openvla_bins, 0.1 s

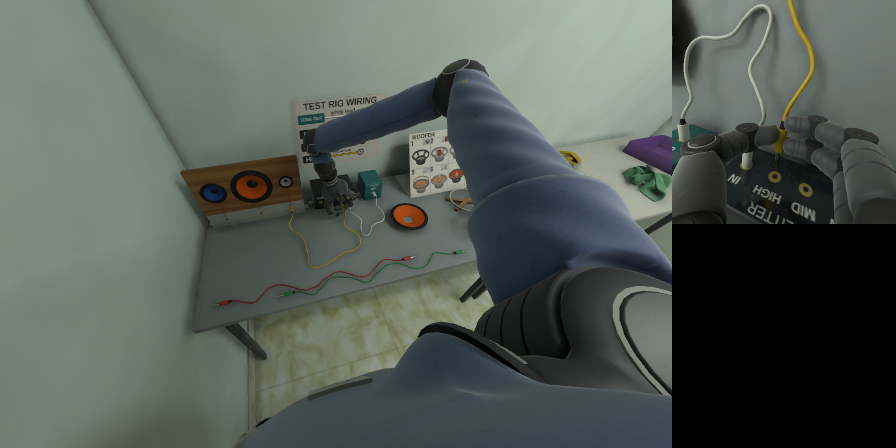R 32 -66 1038, 28 56 78, -89 46 -1, 4, tips 0 -17 159, 15 9 160, -15 10 161. Base. Head -25 48. Camera 766, 0 -67 -74

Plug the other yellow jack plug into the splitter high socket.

127 126 129 127 130 128 0 128 128 128 128 128 128 128 128 128 128 128 128 128 128
